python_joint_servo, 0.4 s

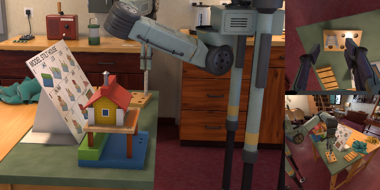R joints -25 111 69 130 61 92 86, 450 -236 159, 0 1 -100, 26 96 1, 54. Torso joints 619. Base. Camera 485 1316 510, -1 -95 -30, -100 1 1
arm.servo_j([-0.438, 1.932, 1.199, 2.274, 1.060, 1.608, 1.495])
arm.gripper.move(0.054)
torso.move(0.619)
base.move(0.000, 0.000, 0.000)

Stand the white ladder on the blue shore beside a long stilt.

arm.servo_j([-0.436, 1.927, 1.207, 2.279, 1.073, 1.598, 1.496])
